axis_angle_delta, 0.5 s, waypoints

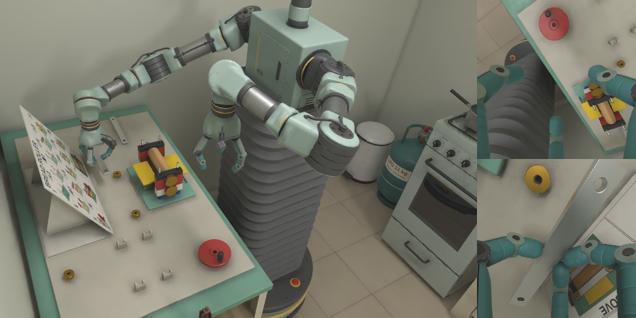R 622 -239 885, 0 0 -100, 100 4 0, 18, tips 0 -24 133, 10 10 129, -8 10 129. L 401 232 1172, 0 0 -100, 100 -1 0, 78, tips 0 47 146, 40 -24 147, -41 -23 147. Base. Camera 828 930 1847, -44 -64 -63, -86 50 9

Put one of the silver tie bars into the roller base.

right position: -1.6 1.4 4.0; rotation: 0.00 0.02 1.00 27.0; gripper: 0.3; thumb: 0.0 1.1 -0.6; index: -0.1 -0.7 -0.3; middle: 0.1 -0.9 -0.3
left position: 0.0 0.0 0.1; gripper: 7.8; thumb: 0.0 0.0 0.0; index: 0.0 0.0 0.0; middle: -0.1 0.0 0.0
base: 0.0 0.0 0.0
